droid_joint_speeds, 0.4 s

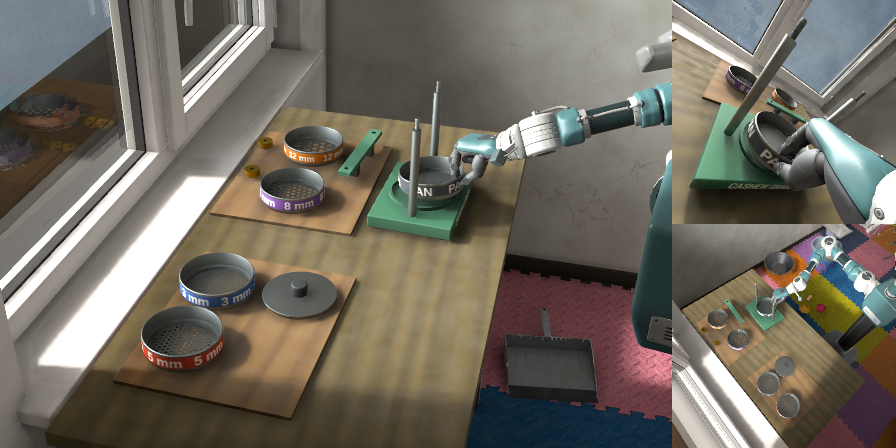R joints 78 92 -96 115 28 -40 74, 512 -436 89, 30 -8 -95, 91 -29 31, 0, tips 15 40 123, 23 50 126, 6 52 125, -10 43 56, -22 42 51. Torso joints 658. Base. Camera 66 1204 1052, 34 -77 -54, -91 -41 0

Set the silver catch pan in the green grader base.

[-0.08, -0.12, -0.05, -0.11, -0.21, 0.06, 0.22, 1.00, 0.004, 0.000, -0.002, 0.000, 0.000, 0.000, 0.000, -0.003, -0.004, 0.000, 0.000, 0.000, 0.000, 0.000, 0.000, 0.000, 0.000, 0.000, 0.000]
